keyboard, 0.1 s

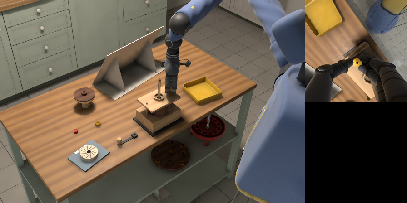R 102 1101 1412, 0 100 1, -6 0 -100, 14, tips 0 -19 176, 15 17 177, -15 17 177. Camera 2122, 1 64 76, 100 -1 0

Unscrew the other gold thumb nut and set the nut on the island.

> r1 q10 x14
